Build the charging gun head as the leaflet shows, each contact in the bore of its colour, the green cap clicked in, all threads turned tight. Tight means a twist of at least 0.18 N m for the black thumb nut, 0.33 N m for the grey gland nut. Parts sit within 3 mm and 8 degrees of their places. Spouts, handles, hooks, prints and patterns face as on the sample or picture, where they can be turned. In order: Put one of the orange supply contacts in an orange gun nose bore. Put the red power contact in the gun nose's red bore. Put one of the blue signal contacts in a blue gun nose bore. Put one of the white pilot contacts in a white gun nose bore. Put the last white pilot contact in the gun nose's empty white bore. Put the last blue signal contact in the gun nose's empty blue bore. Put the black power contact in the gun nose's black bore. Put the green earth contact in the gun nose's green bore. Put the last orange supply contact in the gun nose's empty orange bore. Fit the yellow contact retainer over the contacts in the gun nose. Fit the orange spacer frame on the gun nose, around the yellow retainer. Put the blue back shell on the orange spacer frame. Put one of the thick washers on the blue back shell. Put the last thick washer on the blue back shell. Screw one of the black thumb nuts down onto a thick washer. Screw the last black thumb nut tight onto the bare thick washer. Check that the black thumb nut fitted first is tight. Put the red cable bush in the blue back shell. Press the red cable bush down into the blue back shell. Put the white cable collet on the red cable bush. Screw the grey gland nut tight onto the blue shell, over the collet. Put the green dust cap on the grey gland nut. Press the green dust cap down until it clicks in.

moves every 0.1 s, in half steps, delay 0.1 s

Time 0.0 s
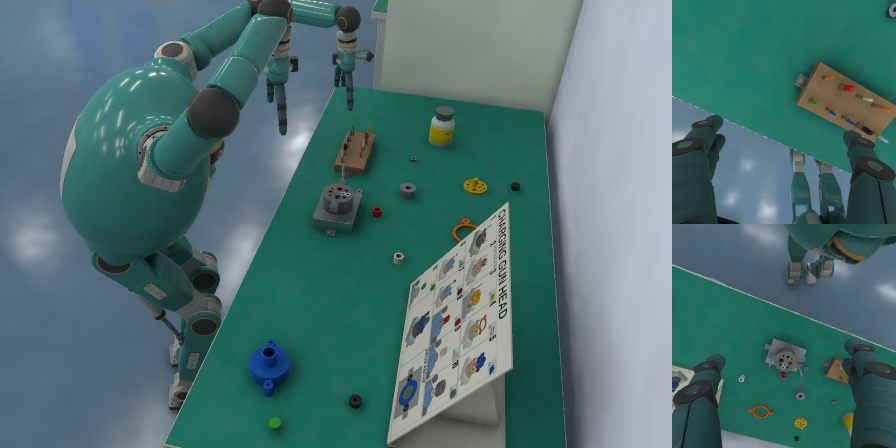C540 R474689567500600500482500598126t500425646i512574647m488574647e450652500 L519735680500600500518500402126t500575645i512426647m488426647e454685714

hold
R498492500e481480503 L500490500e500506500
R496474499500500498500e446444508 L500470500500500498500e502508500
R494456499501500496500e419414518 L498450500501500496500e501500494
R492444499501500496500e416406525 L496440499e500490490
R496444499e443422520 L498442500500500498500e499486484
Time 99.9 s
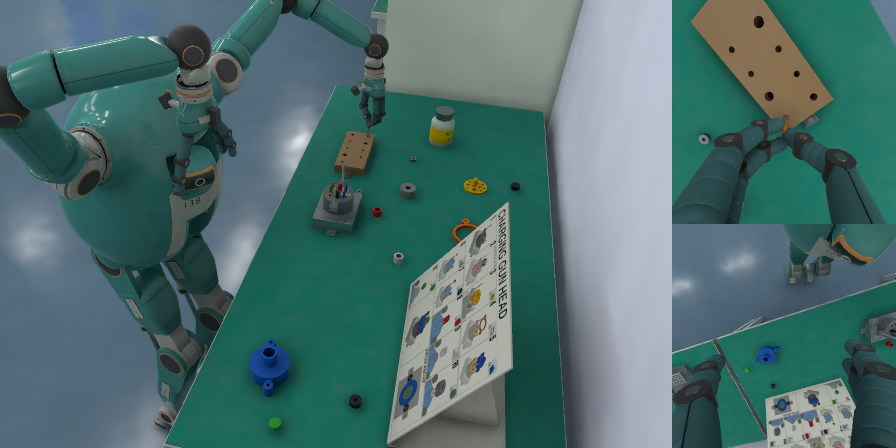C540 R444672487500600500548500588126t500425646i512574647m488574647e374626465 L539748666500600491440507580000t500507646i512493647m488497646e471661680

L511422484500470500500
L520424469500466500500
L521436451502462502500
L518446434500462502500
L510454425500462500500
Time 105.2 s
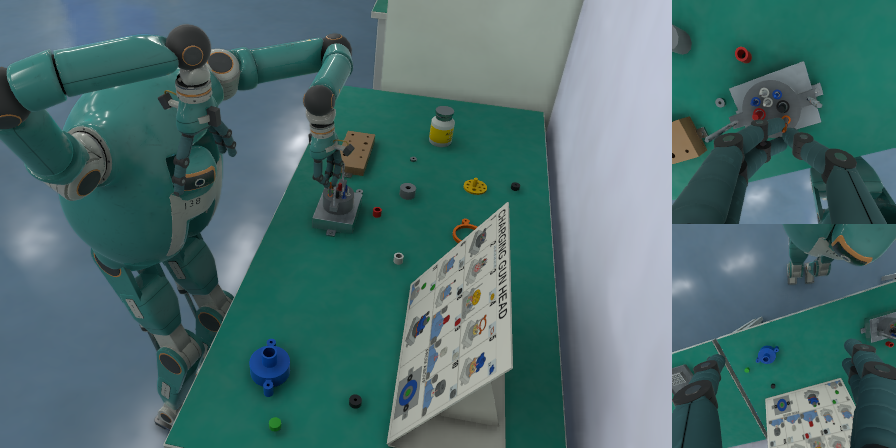C540 R444672487500600500548500588126t500425646i512574647m488574647e374626465 L506742572512599502443508418000t500507646i512493647m488497646e509687645

L500524500
L500518500t500497499i500505498
L500510500t500499500i500502500m500501500
Lt500501500i500499500m500499500
Lt500502500i500498500m500497500
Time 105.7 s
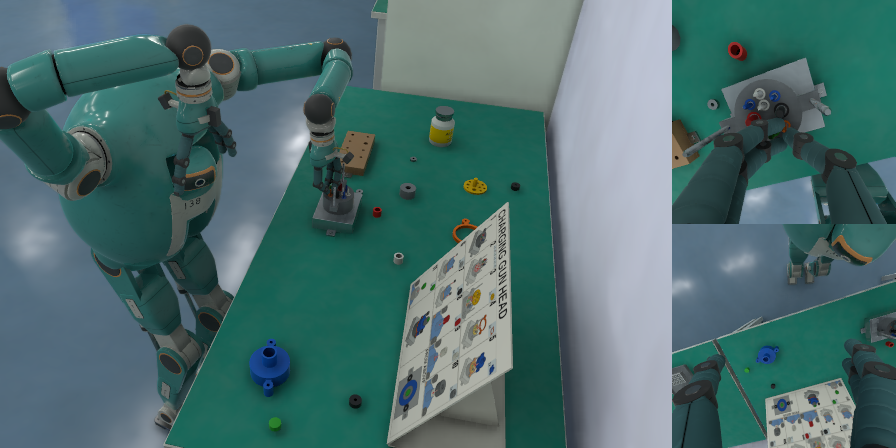C540 R444672487500600500548500588126t500425646i512574647m488574647e374626465 L506747572512599501443508418000t500508646i512492648m488497646e509689645

Lt500503500i500497500m500496500
Lt500504500i500496500m500495500
Lt500504499i500496499m500494500
Li500498499
Lm500496501
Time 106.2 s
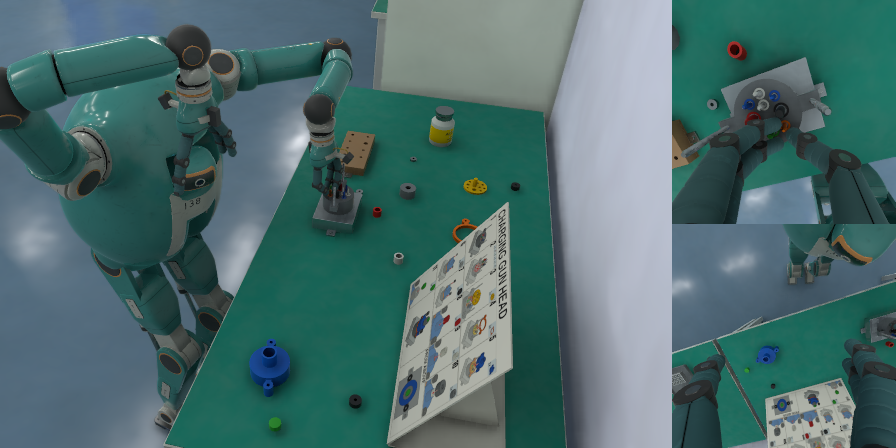C540 R444672487500600500548500588126t500425646i512574647m488574647e374626465 L506747572512599501443508418005t500512646i512488647m488492646e509689645

Lm500496501
hold
Lm500497501
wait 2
L500488500
L500472500
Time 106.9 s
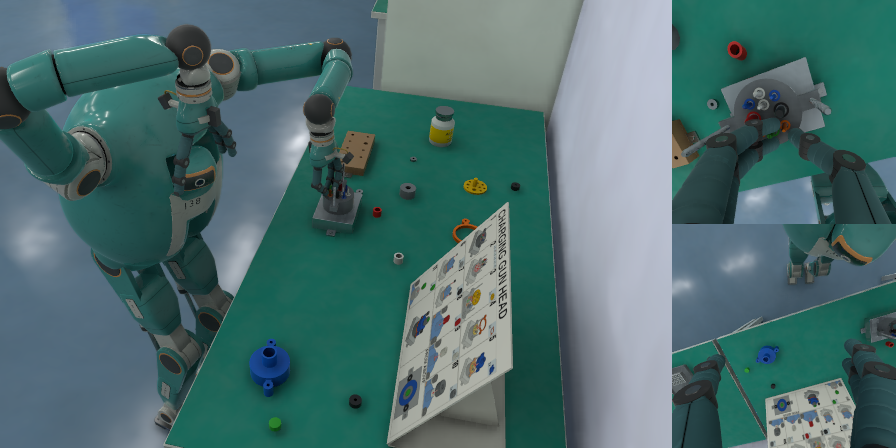C540 R444673487500600500548500588126t500425646i512574647m488574647e374626465 L506745572512599501443508418008t500513645i512488647m488487647e509689645

L500446500500502500500
L504426503500506500500t500505500i500496500m500496500
L521426516500510502500i500495500e486454520
L543442532500512502500i500496500
L561468546500512500500
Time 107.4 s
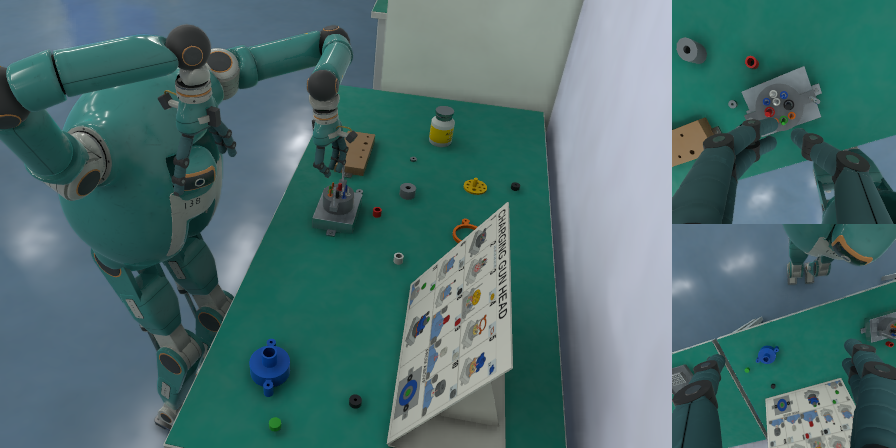C540 R444672487500600500548500588126t500425646i512574647m488574647e374626465 L510729576511599500438507422016t500517645i512484647m488484647e506679649

L568492553502510500500
L562500550502508500500
L550502540500508500500
L534502527500506500500
L521500516500504500500
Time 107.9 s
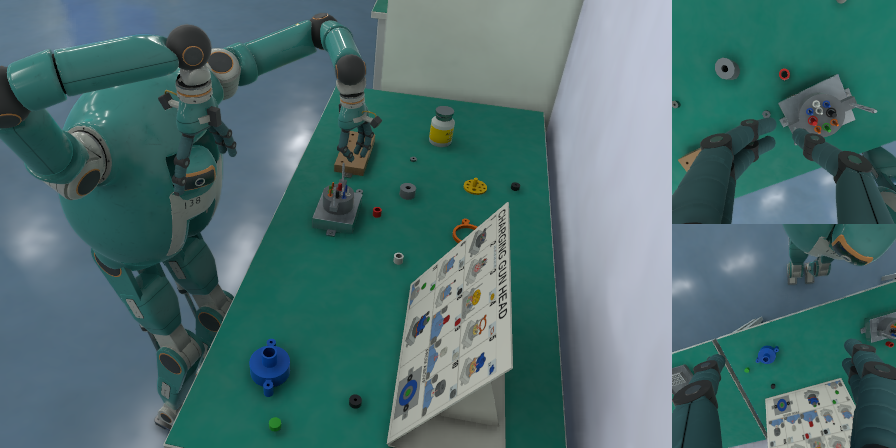C540 R444672487500600500548500588126t500425646i512574647m488574647e374626465 L525728587511599500432508427017t500518645i512483647m488483647e500677659

hold
L502500502
L500500500
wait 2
B500502498
B500507495
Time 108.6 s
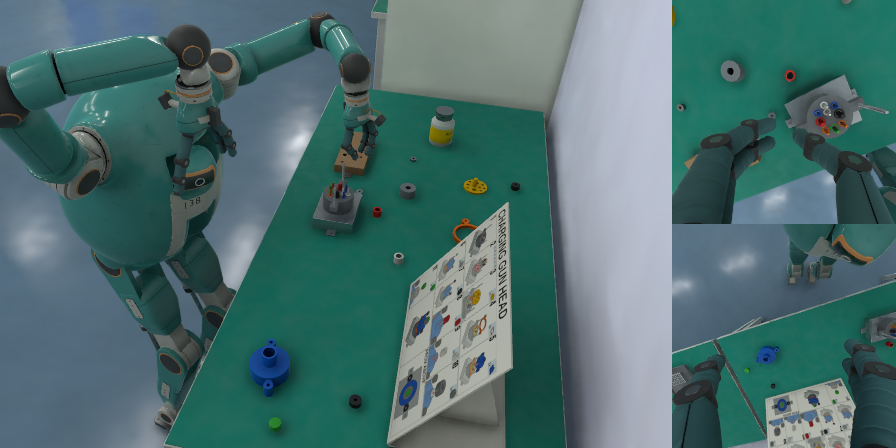C540 R444673487500600500548500588126t500425646i512574647m488574647e374626465 L526728588511599500431508428017t500518645i512483647m488483647e500677659

B500512491
B499516488
B499520484
B500524481
B500527478
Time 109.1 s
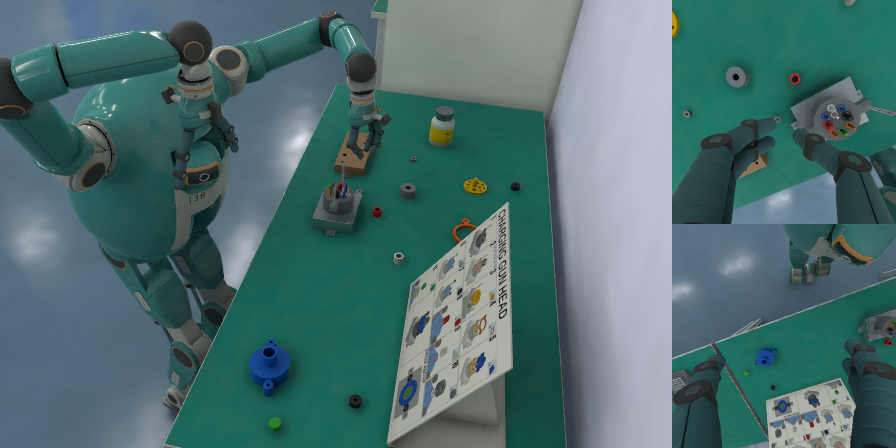C540 R444672493500600500552500585126t500425646i512574647m488574647e373626474 L531728590511599500427508432017t500518645i512483647m488483647e509677662

B500531476
B500533474
B500535472
B499536471
B499538471
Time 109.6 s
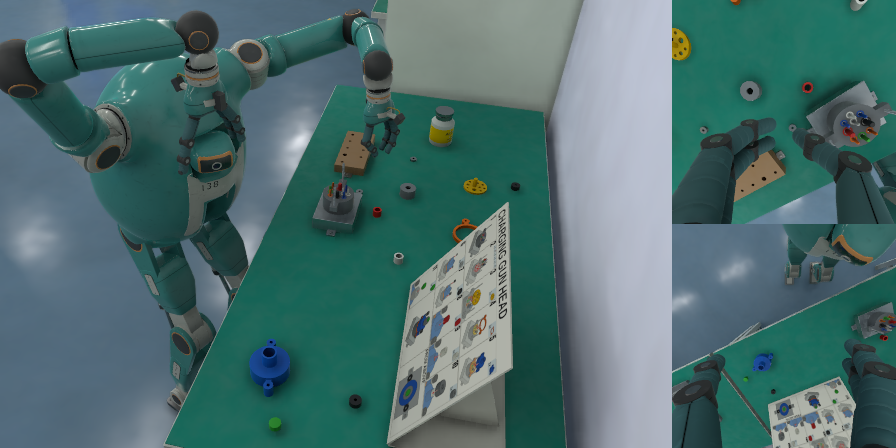C540 R446673505500600500560500580126t500425646i512574647m488574647e373626493 L542728592511599499421508439017t500518645i512483647m488483647e527677666

B500538470
B500538470
B500537471
B500535473
B500533474
